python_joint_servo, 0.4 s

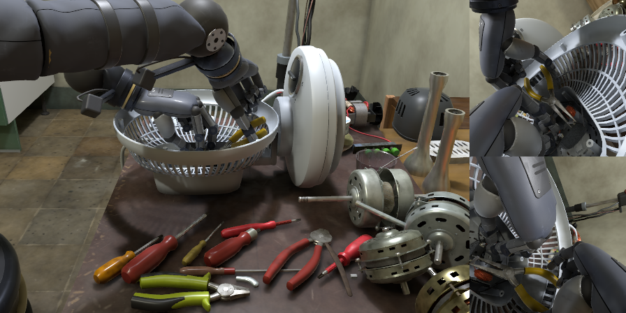R joints 80 8 -85 50 97 -45 -69, 712 41 101, 48 0 -88, -5 100 -3, 45, tips 15 6 125, 15 88 125, 6 43 74, -10 40 66, -21 39 60. L joints 91 18 -123 97 -161 68 -67, 627 51 50, 39 5 -92, -92 1 -39, 0, tips 14 -40 123, 23 -48 125, 6 -57 125, -10 -41 60, -22 -40 54. Torso joints 350. Camera 666 -646 396, 3 89 -45, 100 -2 2
right.servo_j([1.392, 0.143, -1.480, 0.872, 1.701, -0.790, -1.210])
right.gripper.move(0.045)
right.move_thumb(0.015, 0.006, 0.125)
right.move_index(0.015, 0.088, 0.125)
right.move_middle(0.006, 0.043, 0.074)
right.move_ring(-0.010, 0.040, 0.066)
right.move_little(-0.021, 0.039, 0.060)
left.servo_j([1.584, 0.315, -2.143, 1.692, -2.810, 1.192, -1.176])
left.gripper.move(0.000)
left.move_thumb(0.014, -0.040, 0.123)
left.move_index(0.023, -0.048, 0.125)
left.move_middle(0.006, -0.057, 0.125)
left.move_ring(-0.010, -0.041, 0.060)
left.move_little(-0.022, -0.040, 0.054)
torso.move(0.350)

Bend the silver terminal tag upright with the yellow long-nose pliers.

right.servo_j([1.389, 0.135, -1.473, 0.849, 1.712, -0.798, -1.231])
right.gripper.move(0.040)
right.move_thumb(0.015, 0.009, 0.125)
right.move_index(0.015, 0.083, 0.125)
right.move_little(-0.022, 0.039, 0.060)
left.servo_j([1.565, 0.311, -2.151, 1.671, -2.806, 1.172, -1.176])
left.move_thumb(0.016, -0.041, 0.122)
left.move_index(0.022, -0.046, 0.124)
left.move_middle(0.006, -0.051, 0.124)
left.move_little(-0.021, -0.040, 0.054)
